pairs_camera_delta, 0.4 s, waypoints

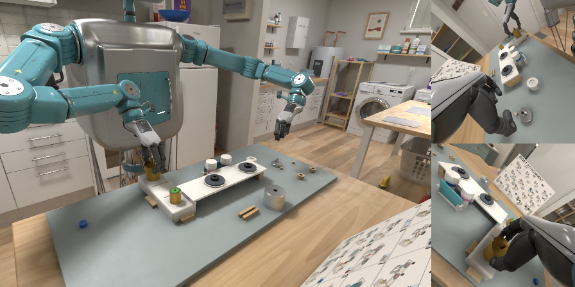R -189 65 706, -3 92 38, 69 30 -66, 43, tips 16 17 124, 24 76 125, 6 75 125. L 241 -14 872, -6 93 37, 56 -28 78, 23, tips 16 -20 107, 17 -73 107, 6 -44 74. Base. Camera 436, 5 -92 -39

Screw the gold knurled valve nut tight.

R: position x=+1 y=+0 z=+1 rotation rx=-2.0 ry=+33.3 rz=+14.3 grip=-15 thumb thumb_x=+1 thumb_y=+12 thumb_z=-2 index index_x=-1 index_y=-4 index_z=+0 middle middle_x=+0 middle_y=-5 middle_z=-1 | L: position x=+0 y=+0 z=+0 grip=+1 thumb thumb_x=+0 thumb_y=+0 thumb_z=+0 index index_x=+0 index_y=-1 index_z=+0 middle middle_x=+0 middle_y=+0 middle_z=-1 | base forward=+0 left=+0 turn_left=+0.0
